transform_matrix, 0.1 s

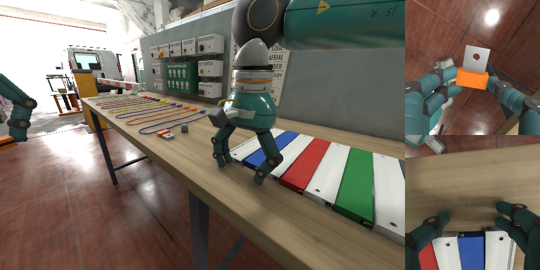R 438 -77 880, 1 0 -100, 74 68 0, 60, tips 0 -39 145, 12 39 147, -12 38 147. L 386 301 965, 0 0 -100, 96 -29 0, 32, tips 0 26 145, 12 -26 146, -12 -21 146. Base. Head 0 24. Camera 200 0 1055, 91 0 -41, 0 -100 0
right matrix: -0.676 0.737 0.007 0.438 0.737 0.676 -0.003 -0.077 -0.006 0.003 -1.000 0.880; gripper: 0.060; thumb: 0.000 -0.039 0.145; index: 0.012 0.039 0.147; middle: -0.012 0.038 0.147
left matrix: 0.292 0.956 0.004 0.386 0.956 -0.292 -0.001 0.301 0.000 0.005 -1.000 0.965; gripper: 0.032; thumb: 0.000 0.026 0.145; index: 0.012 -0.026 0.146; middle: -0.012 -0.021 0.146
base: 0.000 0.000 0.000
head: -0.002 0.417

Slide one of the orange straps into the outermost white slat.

right matrix: -0.676 0.737 0.007 0.444 0.737 0.676 -0.002 -0.083 -0.007 0.004 -1.000 0.878; thumb: 0.000 -0.039 0.144; index: 0.012 0.038 0.147
left matrix: 0.292 0.956 0.005 0.386 0.956 -0.292 -0.001 0.301 0.000 0.005 -1.000 0.965; gripper: 0.017; thumb: 0.000 0.018 0.143; index: 0.012 -0.015 0.143
head: -0.005 0.417
